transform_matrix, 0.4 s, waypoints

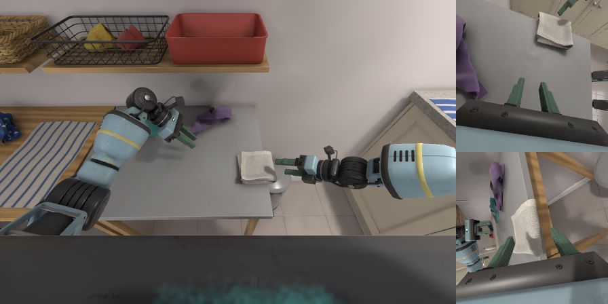R 481 -202 43, 44 72 -54, 1 -60 -80, 74. L 563 132 92, -6 -62 -78, -100 -1 9, 31. Base. Head 0 52. Camera 131 0 580, 62 0 -79, 0 -100 0
right matrix: 0.897 0.012 0.442 0.481 -0.346 -0.603 0.718 -0.202 0.275 -0.797 -0.537 0.043; gripper: 0.074
left matrix: 0.062 -0.996 -0.064 0.563 -0.785 -0.009 -0.619 0.132 0.616 0.088 -0.783 0.092; gripper: 0.031
base: 0.000 0.000 0.000
head: 0.000 0.908

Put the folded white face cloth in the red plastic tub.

right matrix: 0.901 0.011 0.435 0.481 -0.379 -0.471 0.797 -0.198 0.213 -0.882 -0.420 0.018; gripper: 0.078
left matrix: 0.061 -0.996 -0.064 0.563 -0.785 -0.008 -0.619 0.131 0.616 0.088 -0.783 0.092
head: 0.000 0.906
